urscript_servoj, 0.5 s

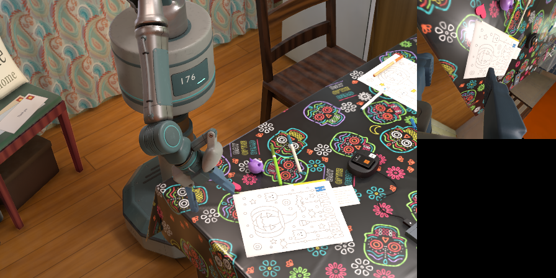R joints 33 59 73 43 60 -31, 667 -244 152, 28 51 -81, 39 71 59, 90. Torso joints 232. Camera 1455 -812 1228, -61 41 -68, 60 80 -6
servoj([0.5812, 1.0238, 1.2742, 0.7484, 1.0387, -0.5409])
rq_move(0)
set_torso([0.232])

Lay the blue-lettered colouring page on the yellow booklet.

halt
